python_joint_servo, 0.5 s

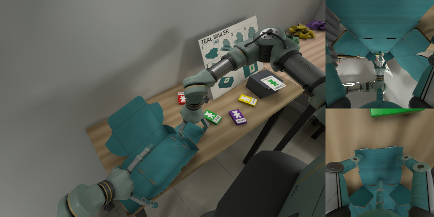R joints 96 33 -113 107 -114 82 80, 468 -153 17, 0 0 -100, -86 52 1, 82, tips 0 -51 147, 40 25 146, -42 25 146. L joints 57 56 -68 108 -84 59 50, 454 126 62, 4 -81 -59, 85 34 -41, 142, tips 0 109 127, 96 -55 128, -95 -55 129. Torso joints 363. Base. Camera 200 252 675, 49 -46 -74, -71 -70 -4
right.servo_j([1.682, 0.583, -1.975, 1.862, -1.986, 1.435, 1.390])
right.gripper.move(0.082)
right.move_thumb(0.000, -0.051, 0.147)
right.move_index(0.040, 0.025, 0.146)
right.move_middle(-0.042, 0.025, 0.146)
left.servo_j([0.990, 0.979, -1.179, 1.884, -1.466, 1.036, 0.877])
left.gripper.move(0.142)
left.move_thumb(0.000, 0.109, 0.127)
left.move_index(0.096, -0.055, 0.128)
left.move_middle(-0.095, -0.055, 0.129)
torso.move(0.363)
base.move(0.000, 0.000, 0.000)

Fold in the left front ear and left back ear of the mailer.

right.servo_j([1.666, 0.578, -1.987, 1.861, -2.012, 1.422, 1.410])
right.gripper.move(0.089)
right.move_index(0.045, 0.025, 0.148)
right.move_middle(-0.049, 0.025, 0.148)
left.servo_j([0.999, 0.961, -1.184, 1.889, -1.484, 1.029, 0.910])
left.move_thumb(0.000, 0.108, 0.127)
left.move_index(0.095, -0.056, 0.128)
left.move_middle(-0.096, -0.055, 0.128)
